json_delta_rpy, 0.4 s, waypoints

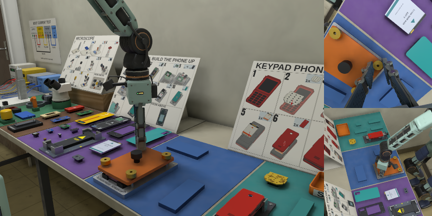R 501 77 61, 0 0 -100, 59 81 0, 25. Base. Camera 11 -464 366, 71 65 -27, 67 -74 -3

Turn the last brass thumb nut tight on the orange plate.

{"arm": {"position": {"x": -0.2, "y": -0.2, "z": -0.1}, "rotation": {"roll": -0.1, "pitch": 0.1, "yaw": -31.4}, "grip": 0.00}, "base": {"forward": -0.1, "left": 0.0, "turn_left": 0.0}}
